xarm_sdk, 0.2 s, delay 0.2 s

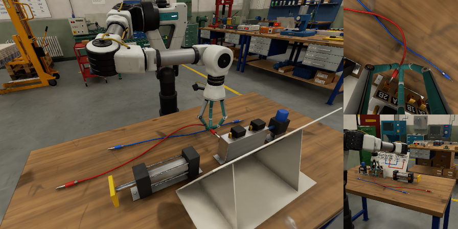R 477 29 64, 0 0 -100, -8 100 0, 0, tips 0 -11 198, 2 2 199, -3 3 195. Base. Camera 962 -310 496, -80 27 -53, 35 94 -4
arm.set_servo_cartesian([477.1, 29.0, 63.7, 180.0, -0.1, -175.5])
arm.set_gripper_position(1)
arm.move_thumb(0.0, -11.5, 197.9)
arm.move_index(2.4, 2.4, 198.6)
arm.move_middle(-3.3, 3.4, 195.0)
base.move(0.0, 0.0, 0.0)

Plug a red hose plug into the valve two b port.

arm.set_servo_cartesian([490.1, 28.5, 63.6, 179.9, -0.1, -175.4])
arm.set_gripper_position(222)
arm.move_thumb(0.0, 17.8, 184.8)
arm.move_index(-35.1, -20.3, 174.4)
arm.move_middle(24.6, -14.8, 178.9)
base.move(0.0, -0.1, 0.0)
